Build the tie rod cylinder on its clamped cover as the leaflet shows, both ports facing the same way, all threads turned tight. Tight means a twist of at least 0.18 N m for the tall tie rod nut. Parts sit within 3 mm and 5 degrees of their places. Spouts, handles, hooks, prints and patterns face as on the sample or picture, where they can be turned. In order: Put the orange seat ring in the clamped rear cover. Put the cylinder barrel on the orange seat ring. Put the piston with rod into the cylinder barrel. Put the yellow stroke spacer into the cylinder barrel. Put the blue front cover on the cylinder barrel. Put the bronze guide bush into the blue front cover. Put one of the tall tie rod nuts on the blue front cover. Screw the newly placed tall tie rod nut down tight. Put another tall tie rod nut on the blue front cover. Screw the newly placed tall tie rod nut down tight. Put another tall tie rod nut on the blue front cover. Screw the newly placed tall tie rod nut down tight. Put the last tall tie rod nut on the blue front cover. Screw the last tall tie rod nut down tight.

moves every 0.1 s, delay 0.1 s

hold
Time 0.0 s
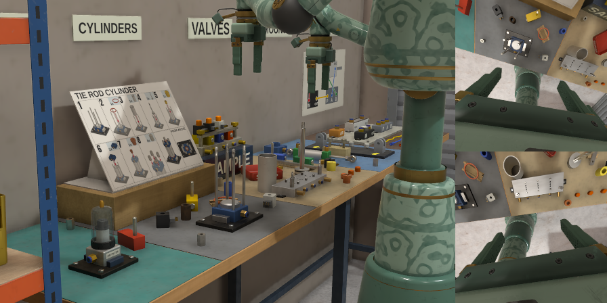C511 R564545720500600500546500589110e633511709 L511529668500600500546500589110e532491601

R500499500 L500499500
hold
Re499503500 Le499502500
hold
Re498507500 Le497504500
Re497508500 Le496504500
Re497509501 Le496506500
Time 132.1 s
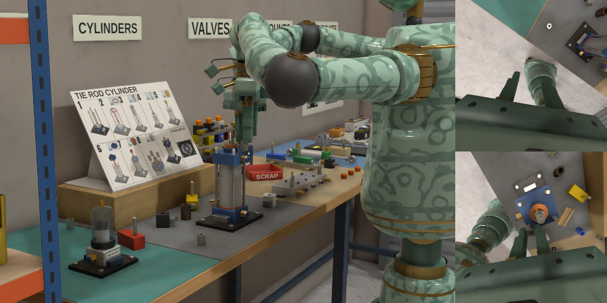C511 R507572651499600500433499574017e553505707 L509558585500600500522500598044e524520516

R503499503500556500500
R503499502500556500500
R503499502500556500500
R503499502500556499500
R503499501500543499500
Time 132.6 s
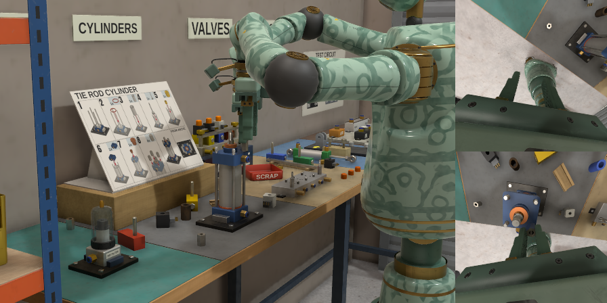C511 R507572652498600500528500596017e554495703 L509558585500600500522500598044e524520516

R503499501500522500500
hold
hold
R503499501500499499510
R503499501500499499508
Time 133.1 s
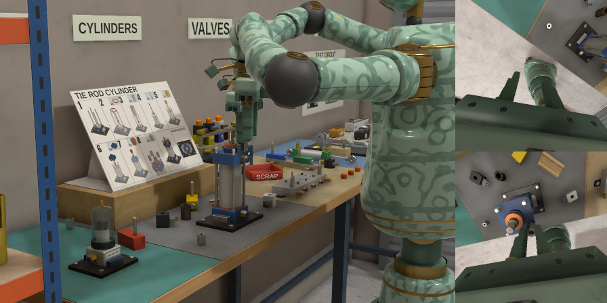C511 R507572652498600500556501583017e555491700 L509558585500600500522500598044e524520516

hold
hold
R500499499501496500500
R500499499501478500500e499504502
R501499499500459500500
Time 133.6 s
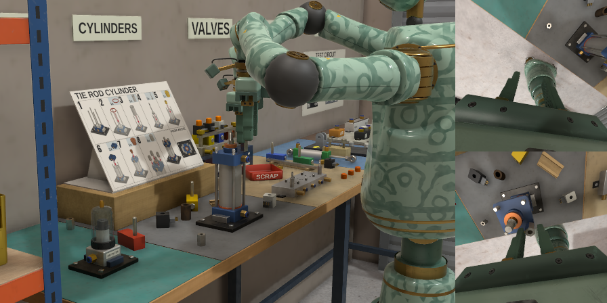C511 R507571652499600501551500586025e555492701 L509558585500600500522500598044e524520516

R501499500500450500500
R501499500500448500500
R501499500500448500500
R501499500501448499500
R500500500501448499500
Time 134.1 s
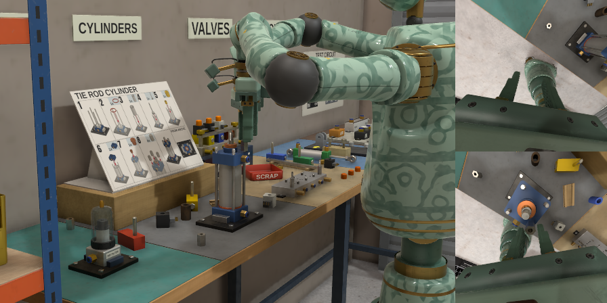C511 R507571652499600500463499593025e554500706 L509558585500600500522500598044e524520516

R500500500501447500500
R501500500500447500500
R501500500500448500500
R501500500500448500500
R500500500501448500500
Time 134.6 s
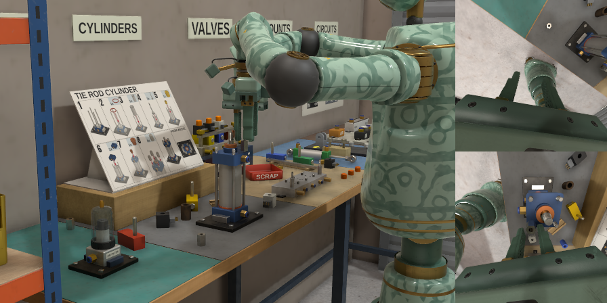C511 R507571652499600500403499524025e553510709 L509558585500600500522500598044e524520516

R500500500501448500500
R501500499500448500500
R501499500500448500500
R501500500501447500500
R501501500501447500500
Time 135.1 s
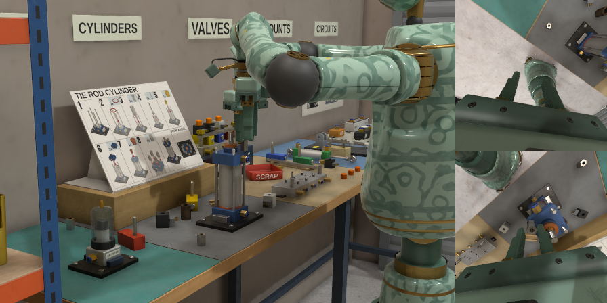C511 R507571652499600500424499435025e552519709 L509558585500600500522500598044e524520516

R500501499501448499500
R500501500500448499500
R501501500500448500500
R501501500500448500500
R500500500501451500500
